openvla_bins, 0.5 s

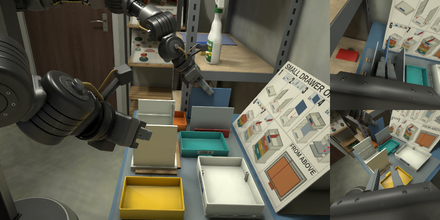R -55 44 494, 41 22 88, 84 28 -46, 30. L 162 -69 874, 68 65 34, -1 46 -89, 3. Base. Camera 1332, 4 -89 -46

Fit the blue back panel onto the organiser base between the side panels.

128 128 128 128 128 128 70 121 82 92 131 174 146 1 128 128 128
